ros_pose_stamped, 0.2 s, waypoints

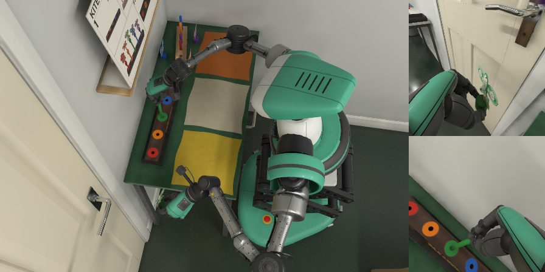R 606 -100 919, 0 0 -100, 99 15 0, 0, tips 15 44 123, 24 50 126, 6 51 125, -10 41 61, -21 40 55. L 515 305 884, 58 -22 -78, -37 -93 -1, 11, tips 15 -29 124, 15 -65 125, 6 -45 62, -10 -43 56, -22 -42 51. Base. Camera 278 706 2293, 8 -44 -89, -99 -14 -2
right_pose: {position: {x: 0.6061, y: -0.0997, z: 0.9192}, orientation: {x: 0.650, y: 0.760, z: 0.000, w: 0.002}}
right_gripper: {position: 0.0000}
right_thumb: {thumb_x: 0.0148, thumb_y: 0.0440, thumb_z: 0.1234}
right_index: {index_x: 0.0242, index_y: 0.0501, index_z: 0.1256}
right_middle: {middle_x: 0.0061, middle_y: 0.0508, middle_z: 0.1252}
right_ring: {ring_x: -0.0095, ring_y: 0.0408, ring_z: 0.0609}
right_little: {little_x: -0.0210, little_y: 0.0405, little_z: 0.0551}
left_pose: {position: {x: 0.5147, y: 0.3046, z: 0.8840}, orientation: {x: 0.927, y: -0.178, z: 0.324, w: 0.058}}
left_gripper: {position: 0.0105}
left_thumb: {thumb_x: 0.0148, thumb_y: -0.0291, thumb_z: 0.1239}
left_index: {index_x: 0.0150, index_y: -0.0646, index_z: 0.1249}
left_middle: {middle_x: 0.0064, middle_y: -0.0447, middle_z: 0.0624}
left_ring: {ring_x: -0.0101, ring_y: -0.0432, ring_z: 0.0556}
left_little: {little_x: -0.0220, little_y: -0.0422, little_z: 0.0505}
base: {forward: 0.0000, left: 0.0000, turn_left: 0.000}

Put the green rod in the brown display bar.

right_pose: {position: {x: 0.6064, y: -0.1011, z: 0.9079}, orientation: {x: 0.650, y: 0.760, z: -0.005, w: 0.000}}
right_thumb: {thumb_x: 0.0158, thumb_y: 0.0520, thumb_z: 0.1204}
right_index: {index_x: 0.0228, index_y: 0.0440, index_z: 0.1235}
right_middle: {middle_x: 0.0058, middle_y: 0.0475, middle_z: 0.1238}
right_ring: {ring_x: -0.0105, ring_y: 0.0417, ring_z: 0.0599}
right_little: {little_x: -0.0211, little_y: 0.0402, little_z: 0.0545}
left_pose: {position: {x: 0.5163, y: 0.3042, z: 0.8833}, orientation: {x: 0.928, y: -0.178, z: 0.323, w: 0.058}}
left_gripper: {position: 0.0000}
left_thumb: {thumb_x: 0.0160, thumb_y: -0.0412, thumb_z: 0.1208}
left_index: {index_x: 0.0174, index_y: -0.0519, index_z: 0.1215}
left_middle: {middle_x: 0.0063, middle_y: -0.0447, middle_z: 0.0624}
left_ring: {ring_x: -0.0102, ring_y: -0.0435, ring_z: 0.0555}
left_little: {little_x: -0.0217, little_y: -0.0422, little_z: 0.0505}
base: {forward: 0.0002, left: 0.0000, turn_left: 0.000}
